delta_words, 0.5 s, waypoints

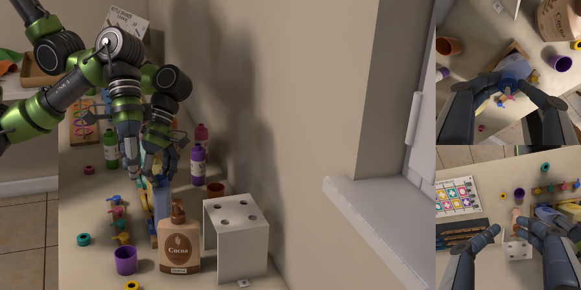R -170 511 908, 1 100 -1, -21 1 98, 26, tips 0 -22 146, 12 21 146, -12 21 147. L -138 648 1098, 2 100 1, -54 2 -84, 25, tips 0 23 145, 12 -20 146, -12 -20 146. Base. Camera 812, 0 45 89, 100 0 0

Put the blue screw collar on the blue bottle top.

R right 0 open 1t500500500i500500500m500501500 L right 0 cw 48 close 15t500490497i500507498m500509497 B500500500
